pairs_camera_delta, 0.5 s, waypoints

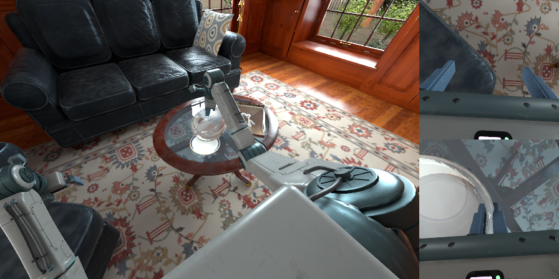R -12 -141 844, -14 54 83, -6 -84 54, 9. L -514 179 556, -23 38 90, 83 -40 38, 110. Camera 1047, 0 -69 -72

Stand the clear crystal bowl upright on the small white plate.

R: position x=-12 y=+43 z=+10 rotation rx=-5.1 ry=-9.1 rz=+18.9 grip=-9 | L: position x=+0 y=+0 z=+0
